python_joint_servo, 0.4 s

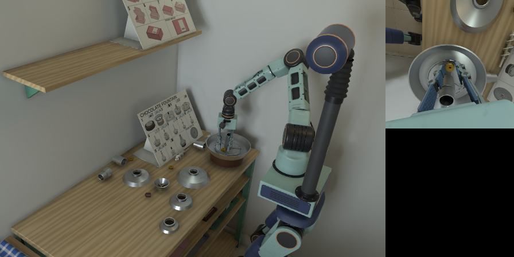R joints 69 49 56 118 -59 48 -90, 420 -173 891, 0 0 -100, 92 40 0, 33. Torso joints 400. Base. Camera -223 1291 1897, 43 -75 -50, -85 -53 6
arm.servo_j([1.198, 0.863, 0.984, 2.053, -1.032, 0.830, -1.562])
arm.gripper.move(0.033)
torso.move(0.400)
base.move(0.000, 0.000, 0.000)

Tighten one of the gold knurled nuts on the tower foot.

arm.servo_j([1.211, 0.886, 1.002, 2.055, -1.063, 0.843, -1.697])
